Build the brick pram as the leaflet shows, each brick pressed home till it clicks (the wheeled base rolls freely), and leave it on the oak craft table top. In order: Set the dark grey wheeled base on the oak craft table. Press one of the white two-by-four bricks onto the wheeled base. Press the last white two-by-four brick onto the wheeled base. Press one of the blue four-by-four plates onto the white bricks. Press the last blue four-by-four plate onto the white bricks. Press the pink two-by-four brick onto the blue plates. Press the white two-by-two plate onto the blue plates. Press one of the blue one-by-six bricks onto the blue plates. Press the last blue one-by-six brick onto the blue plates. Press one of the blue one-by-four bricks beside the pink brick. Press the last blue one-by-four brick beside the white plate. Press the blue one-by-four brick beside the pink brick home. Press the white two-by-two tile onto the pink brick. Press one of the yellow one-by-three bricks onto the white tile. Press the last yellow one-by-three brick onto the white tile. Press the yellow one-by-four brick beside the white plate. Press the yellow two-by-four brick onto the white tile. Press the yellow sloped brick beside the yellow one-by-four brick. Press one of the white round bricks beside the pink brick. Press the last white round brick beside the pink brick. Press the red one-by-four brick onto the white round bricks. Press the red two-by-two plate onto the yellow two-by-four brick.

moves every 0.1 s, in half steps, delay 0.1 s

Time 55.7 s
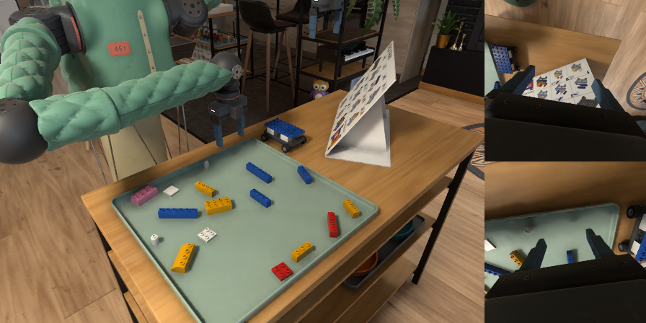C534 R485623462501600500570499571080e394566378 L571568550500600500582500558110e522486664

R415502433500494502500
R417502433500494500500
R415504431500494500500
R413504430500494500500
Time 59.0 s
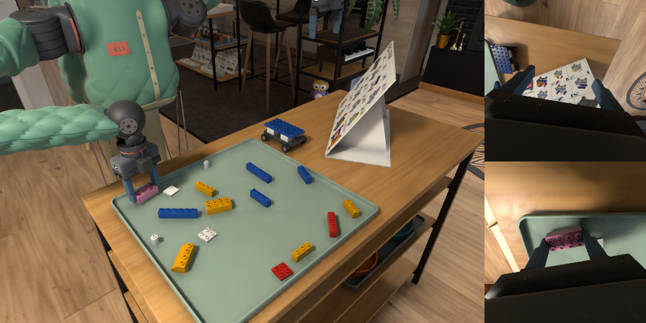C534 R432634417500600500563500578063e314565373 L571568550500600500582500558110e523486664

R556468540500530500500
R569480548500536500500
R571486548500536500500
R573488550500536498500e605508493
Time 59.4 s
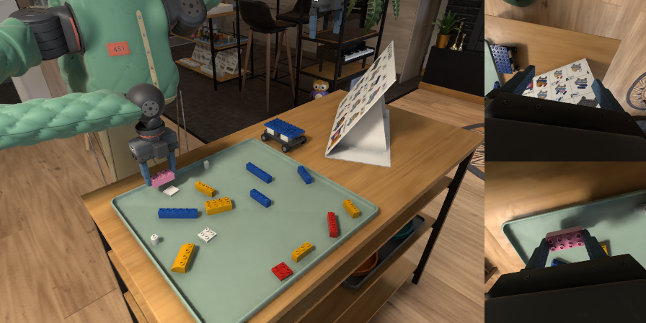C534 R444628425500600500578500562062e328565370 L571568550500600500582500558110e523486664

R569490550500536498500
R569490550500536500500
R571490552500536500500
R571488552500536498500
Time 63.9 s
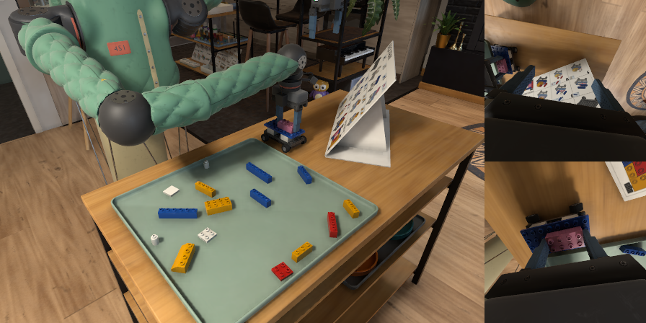C534 R534625485500600500564500423063e436574406 L571568550500600500582500558110e523485664

R496508502
R496500502502500500514
R496498502500500500510
R496498502
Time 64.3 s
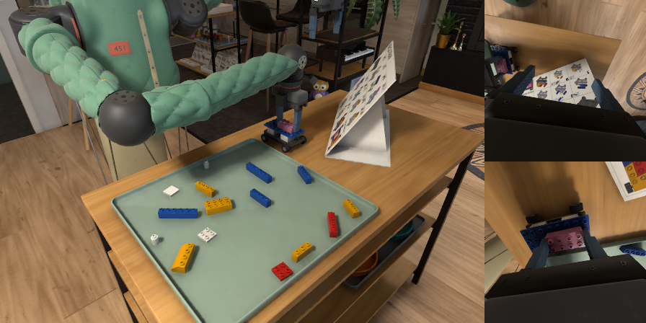C534 R534625485500600500564500423063e436574406 L571568550500600500582500558110e523486664

hold
R496492502
R496472502
R494454495
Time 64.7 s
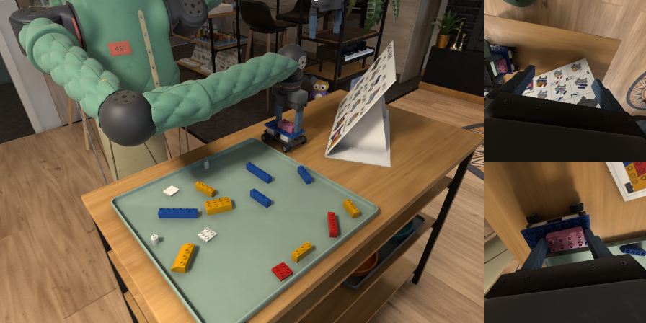C534 R533624485500600500564500423073e436574405 L571568550500600500582500558110e522485664

R481452468500498500500
R463466436500496500495e456496461
R451484414502496500500e439506451
R447500410502496500492
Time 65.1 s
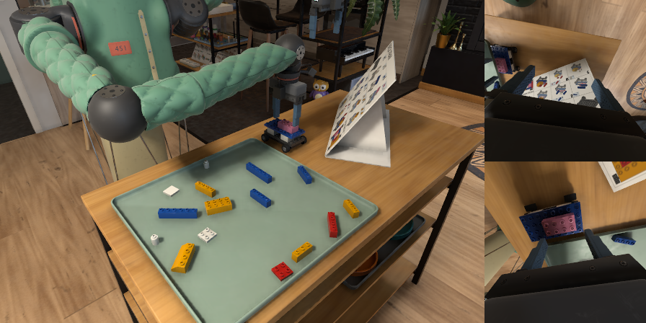C534 R530616478500600499565499424070e430570400 L571568550500600500582500558110e522485664

R445506408500496500500
R445508408500496500493
R447508410500496500500
R447508410500496500494
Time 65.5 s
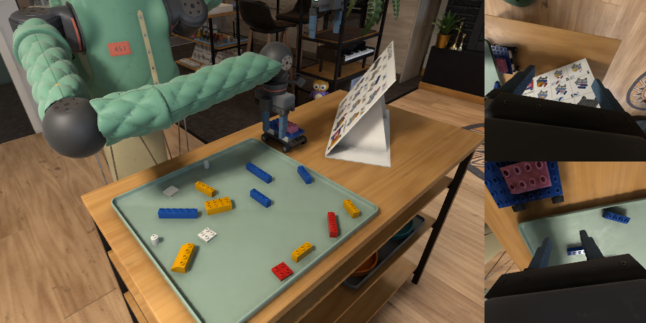C534 R519617459500600500567500426055e414570389 L571568550500600500582500558110e522485664

R445508408
R447508408500496500494
R447508408
R445508408498496502500
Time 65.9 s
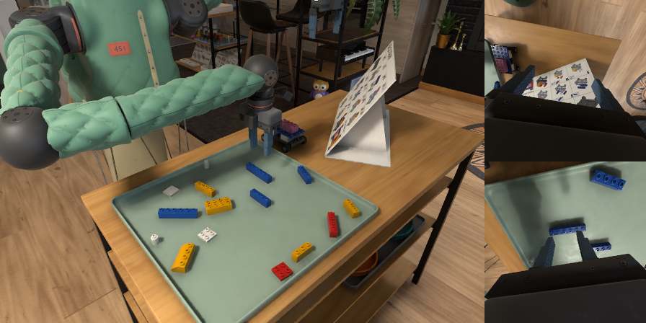C534 R508620439501600501569500428043e396571380 L571568550500600500582500558110e522485664

R447508410498496502500
R447508410500496500500
R447508408500496500500
R446508406500496500500
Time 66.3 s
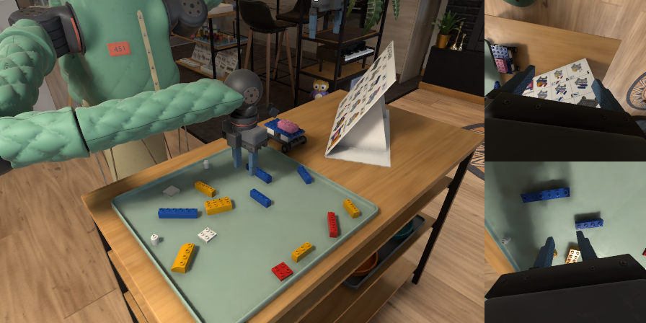C534 R497622419500600500571500430043e379570374 L571568550500600500582500558110e522486665

R447508410500496500500
R445508408
R449508412500496500500
R453508416
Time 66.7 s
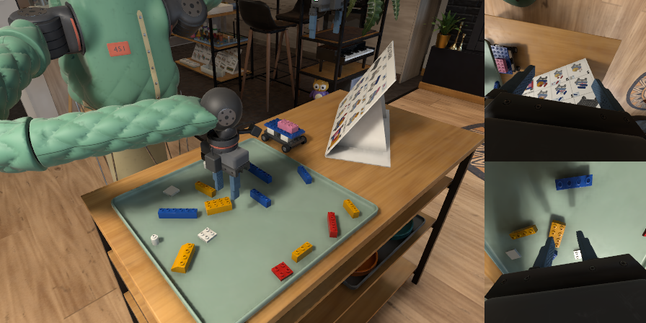C534 R486624399500600500573500432043e363570371 L571568550500600500582500558110e522486665

R459510431498498500500
R468512446498498500500
R476512463500498500500
R486510478
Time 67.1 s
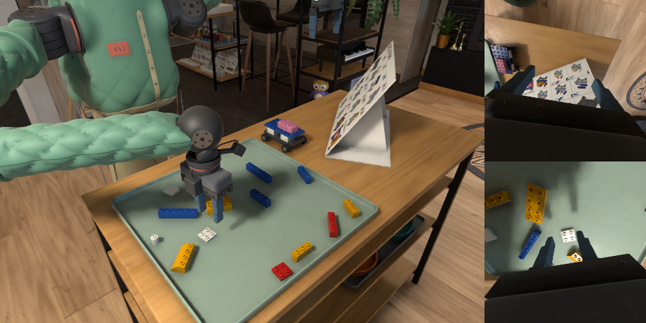C534 R478627384500600500575500434043e352570370 L571568550500600500582500558110e522486665

R493506491
hold
hold
hold
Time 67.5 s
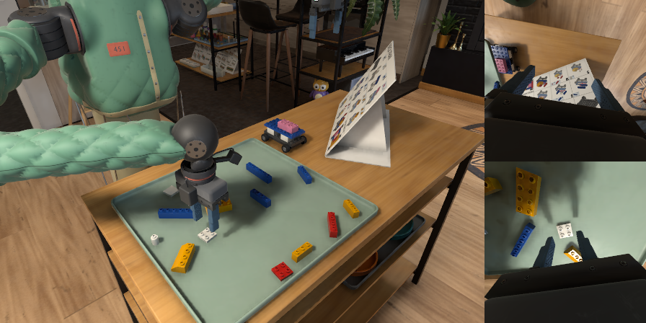C534 R476629381500600500575500434043e350571370 L571568550500600500582500558110e522486665

R496518500
R496536500
R498540502
R500526500
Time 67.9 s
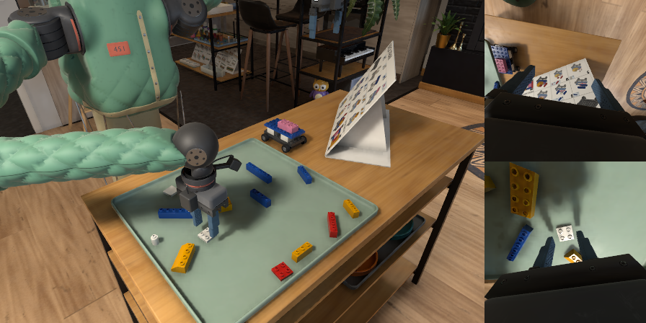C534 R476634381500600500575500434043e350573370 L571568550500600500582500558110e522486664

R498514502
hold
hold
R498496500500500500460
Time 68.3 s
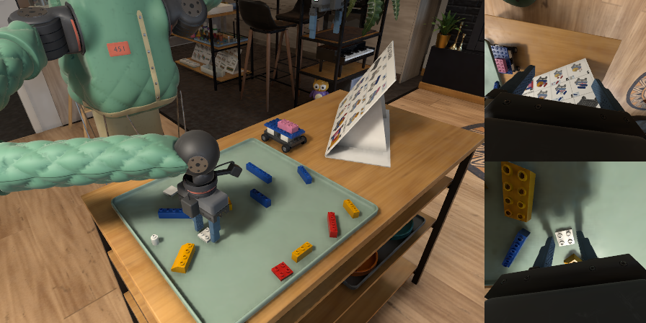C534 R476637381500600500575500434043e350575371 L571568550500600500582500558110e522486665

R498496500500500500460
R498498500500500500460
R498498500500500500467
hold
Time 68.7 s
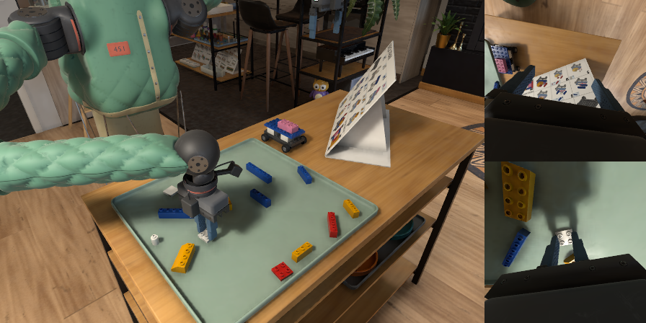C534 R476637381500600500575500434025e350575371 L571568550500600500582500558110e522486665

hold
R498494502
R499476506500498500500
R502456514500492498500
R517452544500480498500
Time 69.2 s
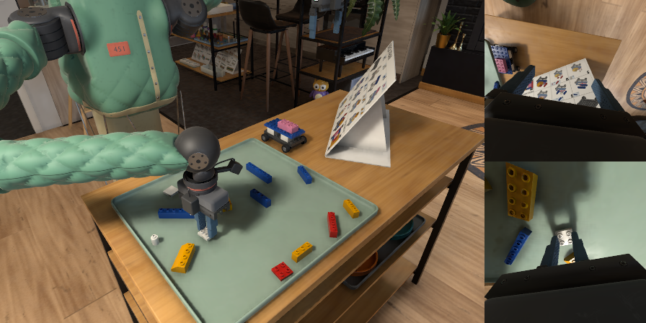C534 R476634381500600500576500435025e350574371 L571568550500600500582500558110e522486665

R530462576500470500500
R540472595498466500500
R542480599500466500500e570490505
R542484599500466500500e574492508
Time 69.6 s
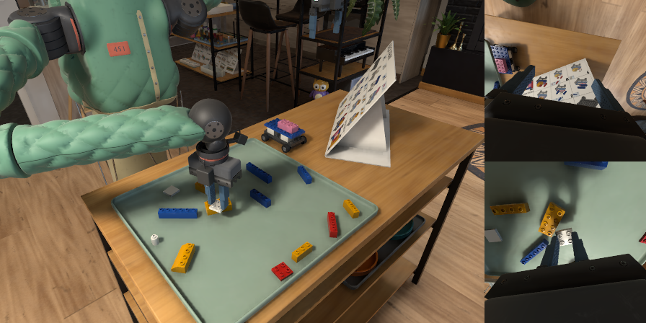C534 R483627398500600499588500452025e358571371 L571568550500600500582500558110e522486665

R540484601500464500500
R538484599502466500500
R541482603502464500500
R542484601500464500500
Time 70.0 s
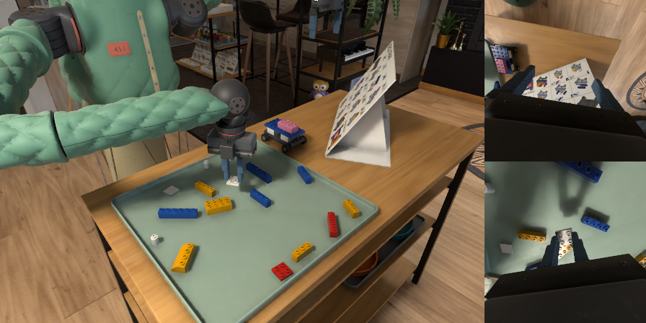C534 R492624419500600500597500477025e373569373 L571568550500600500582500558110e522486664

R540484599500466500500
R540484599500466498500
R540484599500466498500
R540484599500466500500
